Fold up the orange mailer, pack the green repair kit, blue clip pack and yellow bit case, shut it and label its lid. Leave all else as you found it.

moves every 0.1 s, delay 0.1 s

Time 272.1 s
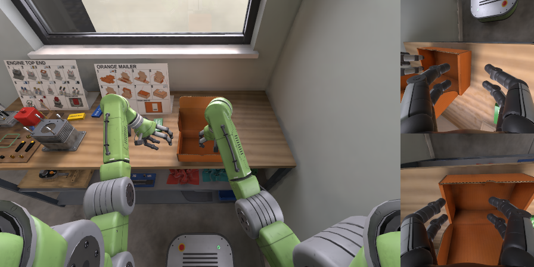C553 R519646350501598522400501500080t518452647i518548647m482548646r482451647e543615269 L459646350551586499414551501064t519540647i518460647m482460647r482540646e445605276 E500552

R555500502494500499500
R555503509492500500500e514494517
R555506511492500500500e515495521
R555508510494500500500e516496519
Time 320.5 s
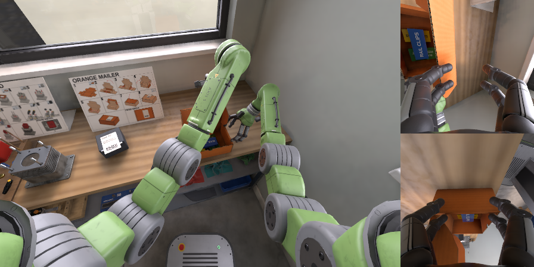C553 R542657374451586486526500403084t518450647i518550647m482552646r482451646e561606306 L514604384486584552478446581055t518536646i518465647m482465647r482536646e487589296 E500552

L511519456500500500500
Rr500498501 L511526456i500499500
L511533459m500499500
L509539464497500500500i500498500
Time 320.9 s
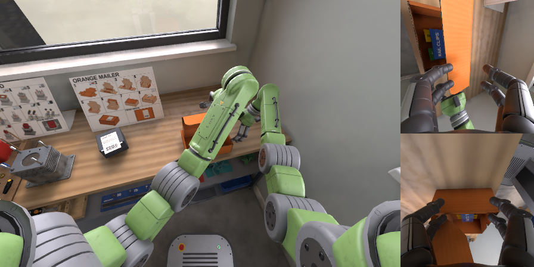C552 R541657375451586487526500403084t518450647i518550647m482550646r482449646e561606307 L519613366486584553478445581054t518536646i518466646m482465646r482536646e486600284 E500552

L508542470495500499500i500497500m500498500
Rr500500501 L505548479
L503550488497500500500
L500541498500500501500
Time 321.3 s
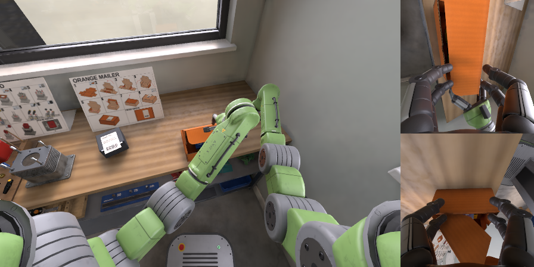C552 R542657375451586487526500403084t518450647i518550647m482550646r482450647e561606307 L522632355487586550478449583055t518536646i518465646m482464646r482536646e483610274 E500552

L498529504502500501500
L497518510t500499500r500498500
Rr500501500 L496509513501500500500t500494499i500510499m500510499r500491499
Rm500500501 L496504513t500488498i500520497m500520497r500483497
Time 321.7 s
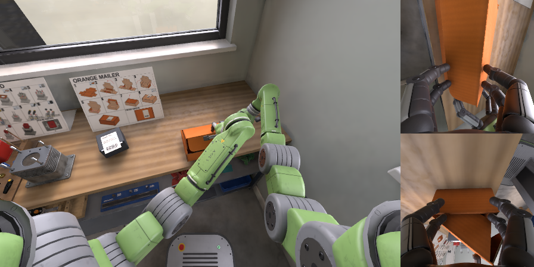C552 R542657375450586487526500403084t518450647i518550647m482549647r482449647e561606308 L522642357486585551478448582061t518537646i518460647m482460647r482537646e481616272 E500552

L496505512499500500500t500482496i500530493m500530493r500474494
Rr500501500 L497511510492500498500t500484497r500477495
Rm500501502 L497518508485500496500t500487498i500524495m500524495r500481497
L498522506481500495500t500490499i500522496m500522496r500484499
